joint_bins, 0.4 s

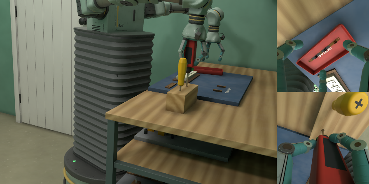R joints 103 15 -110 51 -102 106 -13, 634 -158 970, -6 0 -100, -98 -20 5, 37, tips 0 -23 144, 30 6 145, -20 16 146. L joints 108 75 -114 117 -119 99 30, 394 406 902, 0 0 -100, 95 32 0, 94, tips 0 55 147, 48 -27 147, -47 -27 147. Torso joints 327. Base. Camera 1322 -1196 1180, -65 71 -27, 72 69 6

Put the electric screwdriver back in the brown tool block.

119 129 129 131 127 118 135 39 128 128 128 128 128 128 128 128 128 128 128 128 128 128 128 128 168 128 128 128 128 128 128 128 128 128 128 128 128 128
